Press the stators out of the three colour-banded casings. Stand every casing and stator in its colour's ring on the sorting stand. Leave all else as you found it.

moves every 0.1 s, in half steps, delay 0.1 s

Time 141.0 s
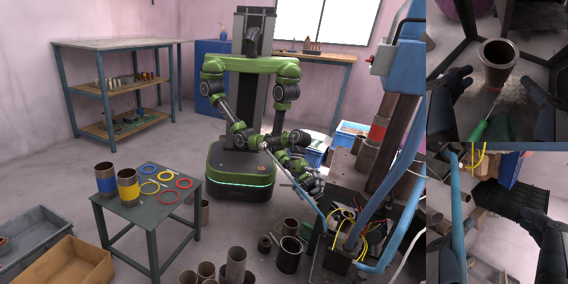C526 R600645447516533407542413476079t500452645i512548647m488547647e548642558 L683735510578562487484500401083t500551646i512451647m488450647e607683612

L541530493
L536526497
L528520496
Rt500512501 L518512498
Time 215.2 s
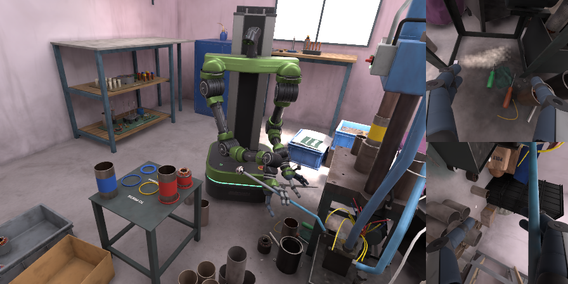C526 R577680461516532406540411477079t500452646i512548646m488547646e527668577 L633709535565563457445500416122t500570645i512431647m488431647e612667659

hold
Rm500498501
hold
hold
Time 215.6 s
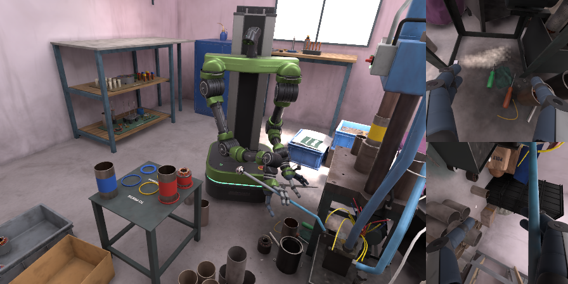C526 R577680461516532406540411477079t500452646i512548646m488548647e527668577 L633709535565563457445500416122t500570645i512431647m488431647e612667659

hold
hold
hold
Rm500496500
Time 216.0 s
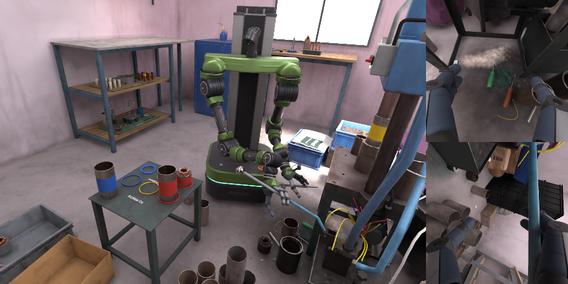C526 R577680461516532406540411477080t500452646i512548646m488549647e527668577 L633709535565563457445500416122t500570645i512431647m488431647e612667659

hold
hold
hold
hold
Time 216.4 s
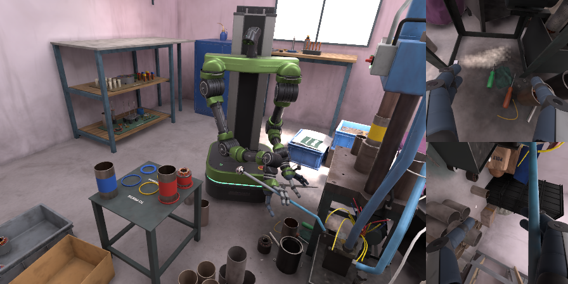C526 R577680461516532406540411477079t500452646i512548646m488548646e527668577 L633709535565563457445500416122t500570645i512431647m488431647e612667659

hold
hold
hold
hold
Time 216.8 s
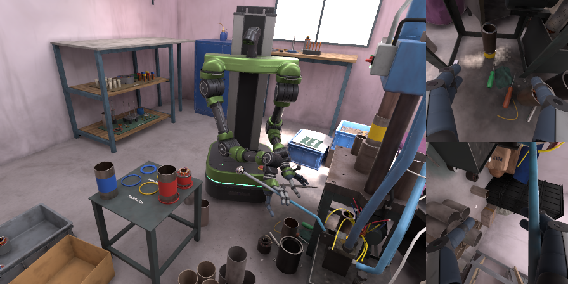C526 R577680461516532406540411477079t500452646i512548646m488548646e527668577 L633709535565563457445500416122t500570645i512431647m488431647e612667659

hold
hold
R502496496
R514466489m500498501
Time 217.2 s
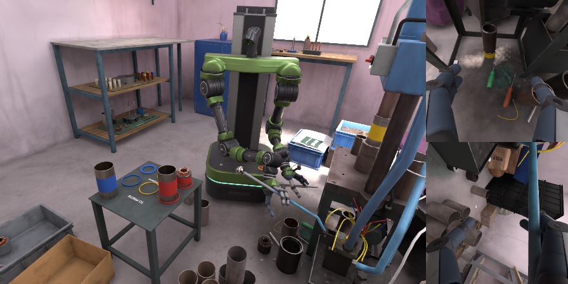C526 R577680461516532406540411477079t500452646i512548646m488548646e527668577 L633709535565563457445500416122t500570645i512431647m488431647e612667659

R527440483
R534430479
R541424475i500486501
R543424475i500492501
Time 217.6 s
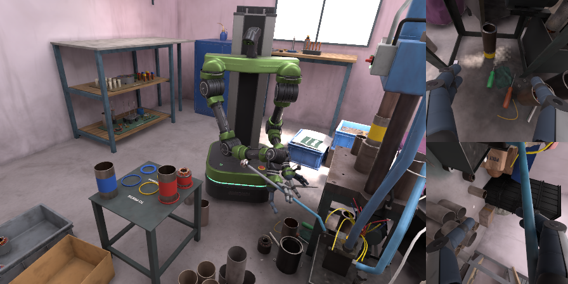C526 R581673459516532407541412476074t500452646i512538647m488547647e531665573 L633709535565563457445500416122t500570645i512431647m488431647e612667659

R533440482i500500501
R521462492i500513500m500501500
Ri500516499m500502499
Ri500515499
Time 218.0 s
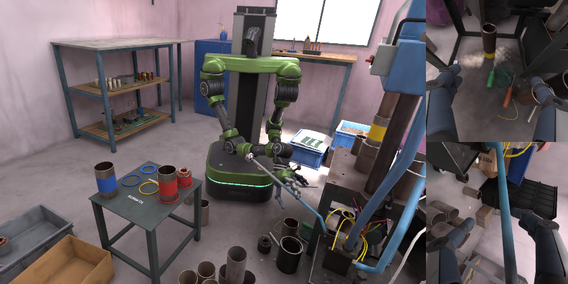C526 R586663455516532407541412476070t500452646i512533648m488546647e536659568 L633709535565563457445500416122t500570645i512431647m488431647e612667659

hold
hold
hold
R498500501
